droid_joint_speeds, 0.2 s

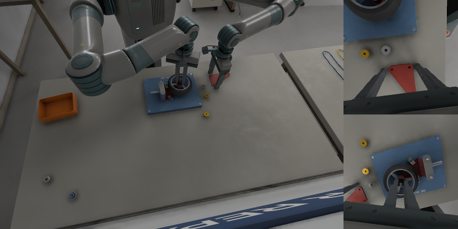R joints 94 12 -87 119 96 -91 -37, 432 36 865, 0 0 -100, -59 -81 0, 17. L joints 93 51 -98 134 87 -85 -18, 440 227 794, 0 0 -100, -98 18 0, 94. Torso joints 563. Base. Camera 896 -216 1508, -42 20 -88, 38 92 2

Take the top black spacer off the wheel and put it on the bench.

[0.09, 0.00, 0.09, -0.01, 0.13, -0.05, 0.00, 1.00, 0.12, 0.00, 0.08, 0.01, 0.17, -0.07, 0.00, 0.26, 0.000, 0.000, 0.000, 0.00]
